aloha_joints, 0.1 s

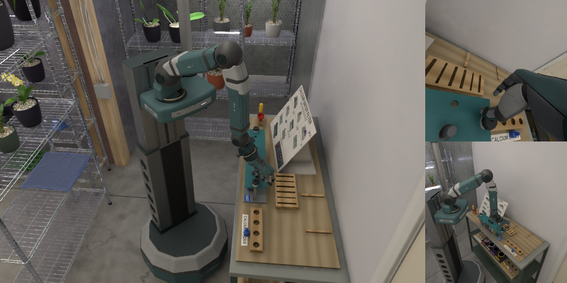R joints -18 56 121 -35 0, 507 160 144, 2 1 -100, 95 30 2, 24, tips 23 19 125, 15 72 126, 6 43 74. Torso joints 880. Base. Camera 1232 -624 1236, -63 45 -63, 60 80 -3
[-0.311, 0.977, 2.114, -0.615, 0.001, 0.25, 0.023, 0.019, 0.125, 0.015, 0.072, 0.126, 0.006, 0.043, 0.074, 0.880, 0.000, 0.000, 0.000]

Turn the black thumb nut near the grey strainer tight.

[-0.278, 0.978, 2.103, -0.606, -0.003, 0.18, 0.016, 0.026, 0.124, 0.015, 0.071, 0.126, 0.006, 0.044, 0.073, 0.880, 0.000, 0.000, 0.000]
